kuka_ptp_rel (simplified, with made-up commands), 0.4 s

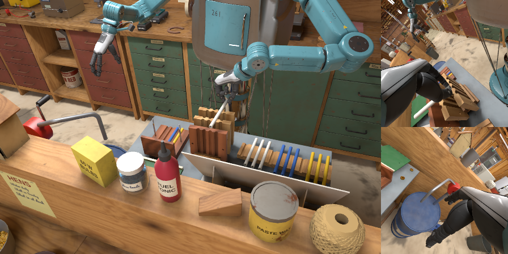R joints 11 51 -5 117 42 -79 24, 441 -367 258, 0 0 -100, 100 0 0, 96, tips 15 -12 123, 21 106 124, 4 106 125. L joints 42 54 -59 121 77 -60 -24, 339 141 217, -1 0 -100, -19 98 0, 0, tips 15 -36 124, 16 -57 126, 7 -45 63. Torso joints 503. Base. Camera 1099 591 835, -59 -49 -64, -59 80 -6

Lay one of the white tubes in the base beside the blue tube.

L: PTP_REL {A1 5.52, A2 -18.21, A3 -3.60, A4 -13.02, A5 -7.26, A6 -3.84, A7 5.68}
